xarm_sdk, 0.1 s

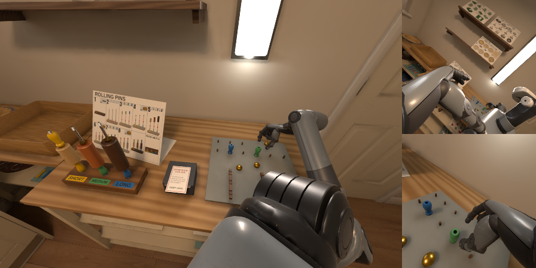R 205 -655 84, 17 30 -94, 79 -61 -6, 24, tips 17 18 124, 26 74 125, 6 44 75, -13 41 66. L 168 295 547, -27 -93 -24, -96 28 -1, 96, tips 17 13 122, 29 -106 123, 6 -107 125, -18 -107 121. Base. Head -49 40. Camera 105 -64 569, 50 -58 -64, -76 -65 0
right.set_servo_cartesian([205.0, -655.4, 83.9, -176.5, -19.8, 50.8])
right.set_gripper_position(215)
right.move_thumb(16.6, 18.5, 123.9)
right.move_index(26.0, 74.2, 125.0)
right.move_middle(5.6, 44.2, 74.7)
right.move_ring(-13.1, 40.6, 66.3)
left.set_servo_cartesian([168.5, 294.9, 546.6, -178.3, -76.0, -107.8])
left.set_gripper_position(850)
left.move_thumb(16.9, 12.7, 121.9)
left.move_index(29.1, -106.0, 123.5)
left.move_middle(5.6, -106.9, 124.6)
left.move_ring(-18.0, -107.0, 121.0)
base.move(0.0, 0.0, 0.0)
head.move(-49.4, 39.9)

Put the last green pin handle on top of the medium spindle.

right.set_servo_cartesian([189.3, -661.4, 60.3, -176.2, -19.5, 50.4])
right.set_gripper_position(211)
right.move_thumb(16.7, 18.4, 124.0)
right.move_index(26.2, 74.2, 125.0)
right.move_middle(5.6, 44.0, 74.2)
right.move_ring(-13.3, 40.6, 66.0)
left.set_servo_cartesian([168.8, 294.7, 546.6, -178.4, -76.0, -107.8])
left.move_thumb(16.8, 12.6, 122.0)
base.move(0.0, -0.1, 0.0)
head.move(-49.5, 39.8)
